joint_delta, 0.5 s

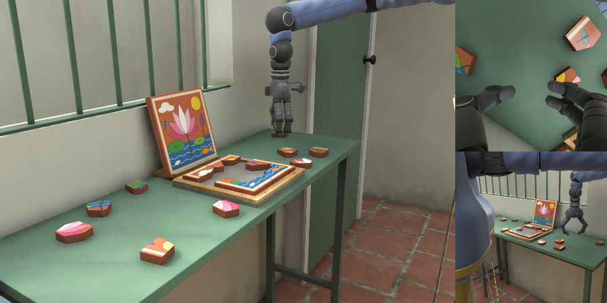R joints 97 91 -110 121 -78 -7 29, 475 -609 861, 1 0 -100, -1 100 0, 54, tips 0 -39 164, 15 38 165, -15 38 165. Torso joints 712. Base. Camera 753 712 1189, -7 -96 -28, -100 8 -2

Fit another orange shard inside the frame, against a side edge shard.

R560580464391480510507501t500500500i500500500m500500500 T499 B500500500
